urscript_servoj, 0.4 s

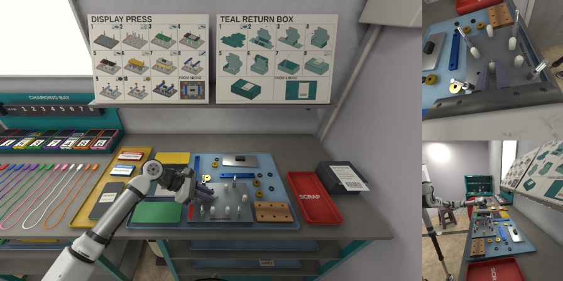R joints -88 66 88 119 61 75 63, 611 4 35, -1 -83 -56, -100 1 0, 15. Torso joints 638. Base. Head 0 38. Camera 256 0 562, 79 0 -62, 0 -100 0
servoj([-1.5355, 1.1536, 1.5410, 2.0808, 1.0724, 1.3164, 1.0967])
rq_move(221)
set_torso([0.638])
set_base([0.000, 0.000, 0.0000])
set_head([0.0007, 0.6646])

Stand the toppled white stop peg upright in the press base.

servoj([-1.5152, 1.1930, 1.5078, 2.0955, 1.0611, 1.3188, 1.0523])
rq_move(237)
set_base([0.000, 0.000, -0.0001])
